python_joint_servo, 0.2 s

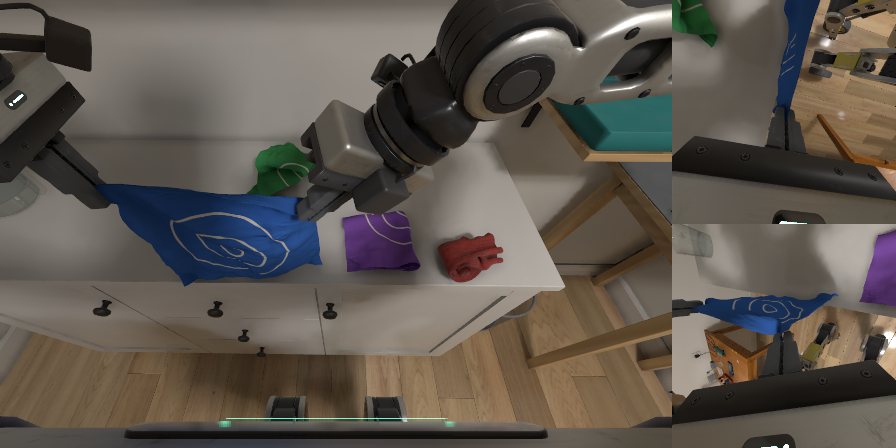R joints 104 37 -96 131 93 -47 80, 306 28 1043, 5 61 -79, 29 -77 -57, 2. L joints 119 74 -101 130 110 -94 -33, 314 261 1059, 0 -9 -100, -100 -2 0, 2. Torso joints 422. Base. Head 0 54. Camera 113 0 1285, 58 0 -81, 0 -100 0
right.servo_j([1.812, 0.649, -1.677, 2.294, 1.630, -0.827, 1.394])
right.gripper.move(0.002)
left.servo_j([2.082, 1.299, -1.765, 2.265, 1.914, -1.638, -0.575])
left.gripper.move(0.002)
torso.move(0.422)
base.move(0.000, 0.000, 0.000)
head.move(0.000, 0.948)

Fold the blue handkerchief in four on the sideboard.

right.servo_j([1.825, 0.649, -1.697, 2.306, 1.633, -0.806, 1.516])
right.gripper.move(0.000)
left.servo_j([2.082, 1.312, -1.764, 2.285, 1.913, -1.638, -0.569])
left.gripper.move(0.000)
